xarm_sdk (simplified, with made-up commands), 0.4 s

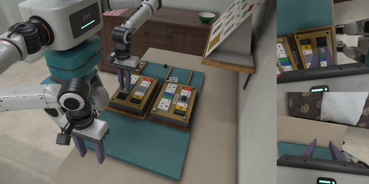R 408 -427 101, 1 0 -100, -100 -3 -1, 56. L 342 -55 88, 1 0 -100, -100 -3 -1, 20. Base. Camera 683 -689 658, -30 71 -64, 92 39 0
right.set_servo_cartesian([407.8, -426.6, 101.4, -179.7, 0.1, -88.3])
right.set_gripper_position(370)
left.set_servo_cartesian([341.9, -55.0, 88.0, -179.7, 0.3, -88.4])
left.set_gripper_position(133)
base.move(0.0, 0.0, 0.0)

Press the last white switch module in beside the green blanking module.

right.set_servo_cartesian([408.6, -427.1, 100.3, -179.8, 0.1, -88.3])
left.set_servo_cartesian([342.1, -55.0, 67.0, -179.9, 0.2, -88.4])
left.set_gripper_position(131)
